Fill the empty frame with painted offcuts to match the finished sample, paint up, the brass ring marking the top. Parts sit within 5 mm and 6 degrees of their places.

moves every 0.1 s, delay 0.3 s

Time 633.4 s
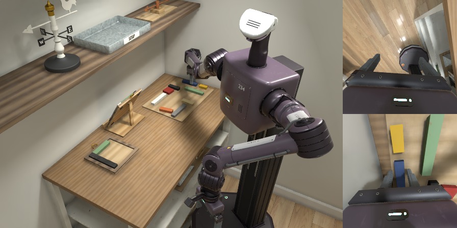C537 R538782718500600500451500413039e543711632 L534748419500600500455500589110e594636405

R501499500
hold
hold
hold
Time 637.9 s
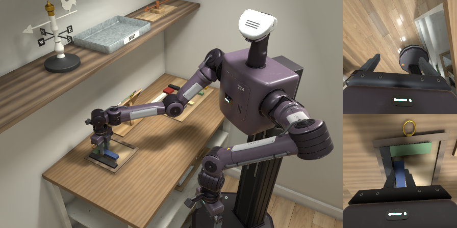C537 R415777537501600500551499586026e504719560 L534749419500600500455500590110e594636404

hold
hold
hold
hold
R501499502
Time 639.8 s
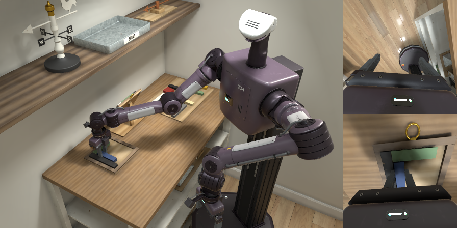C537 R412782538500600500551500586026e501716559 L534748419500600500455500589110e594636404

hold
hold
R501499501
hold
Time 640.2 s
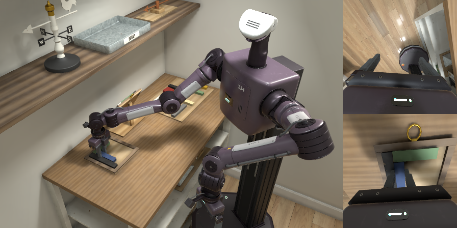C537 R412782538500600500550500587032e499714559 L534748419500600500455500589110e594636404

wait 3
R502499501
hold
hold
R502496500
R502493500
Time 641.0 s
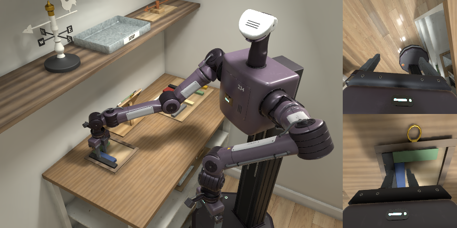C537 R411782538500600500550500587036e499714559 L534748419500600500455500589110e594636404

R503489501
R505486502500500500503
R516488506
R529492511
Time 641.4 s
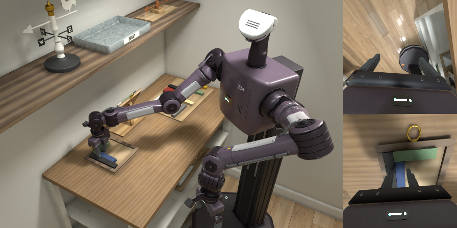C537 R412780538500600500550500587036e500714559 L534748419500600500455500589110e594636404

R543497519
R552499526
R557500532
R557500537500501499500
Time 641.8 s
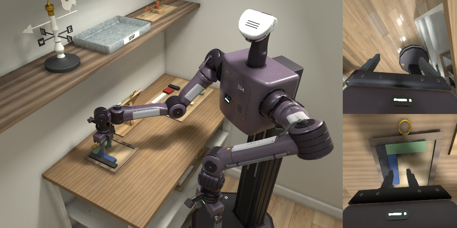C537 R420775541500600500550500587039e507722561 L534748419500600500455500589110e594636404

R555501541500503499500
R553501543500506499500e550514511
R551500546500514499500e548510509
R549500547500523499500e545506510
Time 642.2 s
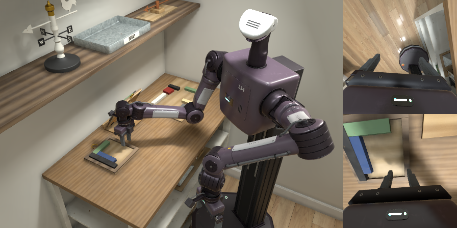C537 R444775555499600500551501586039e530737568 L534748419500600500455500589110e594636404

R547501549501530499500e542502510
R545501552501533499500e539499507
R543500553500534500500e535498504
R542500554500535500500e530497500
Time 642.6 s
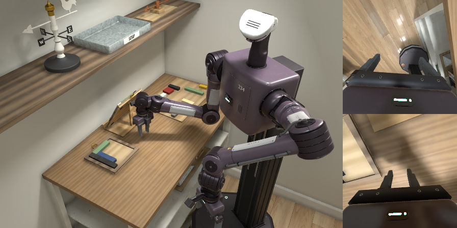C537 R466775574500600500571501570039e552742573 L534748419500600500455500589110e594636405

R541500555500535499500
R539500556500535499500
R538501556501535499500
R538501557501534499500
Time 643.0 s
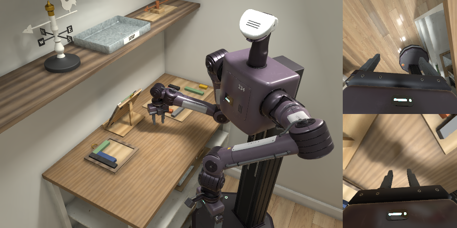C537 R485775597500600500597501526039e568741573 L534748419500600500455500589110e594636405

R537500558501534500500
R536500559501535500500
R536500559500535500500
R536500559500535500500
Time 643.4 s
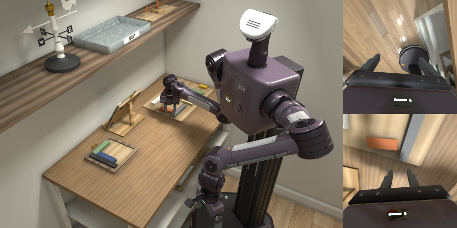C537 R501775621500600500597500475039e573740571 L534748419500600500455500589110e594636405

R535501559501535499500
R535501559501534499500
R536500560501534500500
R535500559500535500500
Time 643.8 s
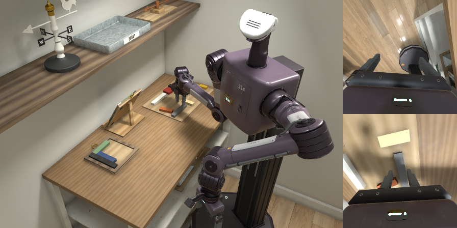C537 R517775646500600500571500429039e568741576 L534748419500600500455500589110e594636405

R535500558500535499500
R536501558501535499500
R538503558501535500500
R538505557501534500500
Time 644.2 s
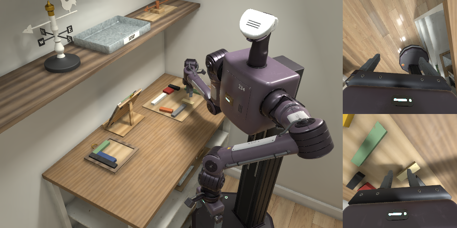C537 R532775671500600499527499404039e562740590 L534748419500600500455500589110e594636405

R537506553501532499500
R534506545501529499500
R525504531501520500500
R514502516501511500500
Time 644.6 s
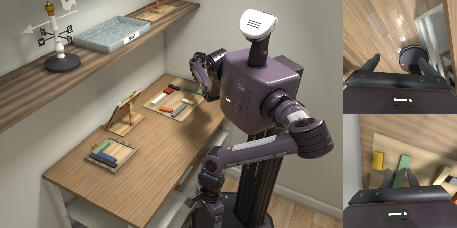C537 R548777696500600499476499403039e557733609 L534748419500600500455500589110e594636405

R506500506
R502500501
hold
hold
